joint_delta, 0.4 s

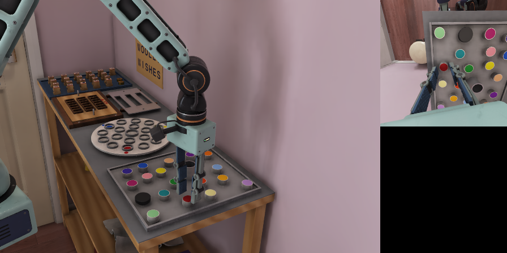R joints 13 27 -20 113 14 42 -41, 413 -219 50, 0 0 -100, 0 100 0, 36. Torso joints 336. Camera -102 -724 568, 64 63 -44, 71 -70 3

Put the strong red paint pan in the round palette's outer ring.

R505515507504507482493480
